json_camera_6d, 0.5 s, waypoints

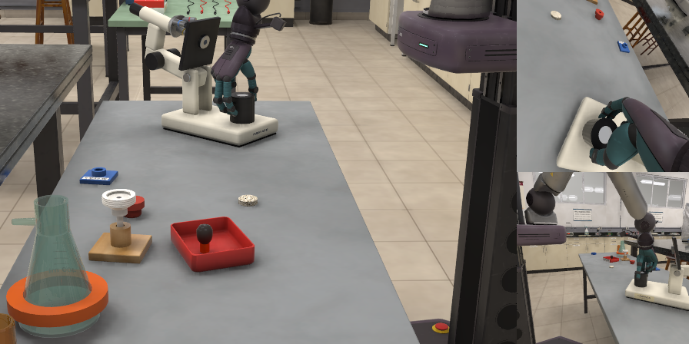R -37 -156 1826, 22 84 49, -72 48 -49, 52, tips 14 13 124, 24 79 125, 6 80 125, -10 40 60, -21 40 54. Camera 529, 1 -95 -33
{"arm": {"position": [-0.037, -0.156, 1.826], "rotation": [0.653, 0.247, -0.716, -0.723, 0.484, -0.493], "gripper": 0.052, "thumb": [0.014, 0.013, 0.124], "index": [0.024, 0.079, 0.125], "middle": [0.006, 0.080, 0.125], "ring": [-0.010, 0.040, 0.060], "little": [-0.021, 0.040, 0.054]}}

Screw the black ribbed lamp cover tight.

{"arm": {"position": [-0.038, -0.156, 1.828], "rotation": [-0.603, 0.254, -0.757, -0.761, 0.103, 0.641], "gripper": 0.037, "thumb": [0.018, 0.046, 0.117], "index": [0.022, 0.063, 0.122], "middle": [0.006, 0.063, 0.121], "ring": [-0.010, 0.040, 0.058], "little": [-0.021, 0.041, 0.052]}}
